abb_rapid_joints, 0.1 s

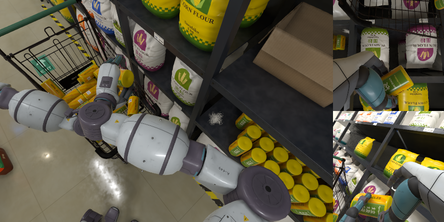R joints 88 30 -87 127 1 -78 85, 646 121 1139, 58 23 -78, 75 23 62, 80, tips 22 8 153, 30 108 154, 5 109 154. L joints 83 51 -107 121 -42 -71 -36, 692 162 1057, 83 17 54, -54 52 67, 51, tips 21 -21 153, 29 -92 155, 6 -93 154. Torso joints 528. Base. Camera 349 -226 1675, 42 19 -89, 44 -90 2
T_ROB_R: MoveAbsJ [88.5,29.8,-86.8,126.9,0.6,-78.2,84.6], vmax, fine, tool0;
T_ROB_R: g_MoveTo 80.2;
T_ROB_R: Set_thumb [21.7,7.8,153.0];
T_ROB_R: Set_index [29.8,108.3,154.4];
T_ROB_R: Set_middle [5.5,108.6,154.5];
T_ROB_L: MoveAbsJ [82.7,50.8,-107.4,121.2,-42.0,-70.6,-36.2], vmax, fine, tool0;
T_ROB_L: g_MoveTo 51.3;
T_ROB_L: Set_thumb [21.5,-20.9,153.0];
T_ROB_L: Set_index [29.2,-92.5,154.6];
T_ROB_L: Set_middle [5.8,-92.6,154.2];
Set_torso [528.3];
Set_base [0.0,0.0,0.0];

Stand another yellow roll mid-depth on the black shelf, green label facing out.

T_ROB_R: MoveAbsJ [87.3,29.3,-87.4,125.2,-0.7,-76.6,84.4], vmax, fine, tool0;
T_ROB_R: g_MoveTo 78.3;
T_ROB_R: Set_thumb [21.6,8.8,153.0];
T_ROB_R: Set_index [29.7,108.2,154.4];
T_ROB_R: Set_middle [5.5,107.6,154.5];
T_ROB_L: MoveAbsJ [82.7,50.8,-107.4,121.2,-41.9,-70.5,-36.1], vmax, fine, tool0;
T_ROB_L: g_MoveTo 36.6;
T_ROB_L: Set_thumb [22.4,-42.9,149.2];
T_ROB_L: Set_index [29.0,-76.9,151.7];
T_ROB_L: Set_middle [6.0,-84.5,152.4];
